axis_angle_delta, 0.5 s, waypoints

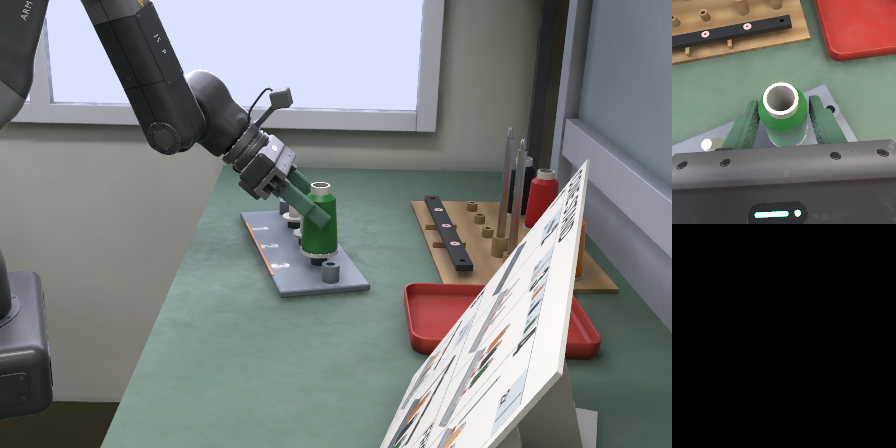R 545 4 91, 70 -32 -64, -41 -91 0, 51. Base. Camera 171 -1023 460, 34 88 -33, 94 -35 3

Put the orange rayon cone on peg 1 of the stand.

position: 0.4 -0.3 1.7; rotation: 0.44 0.20 0.88 1.7; gripper: 5.6
base: 0.0 0.0 0.0
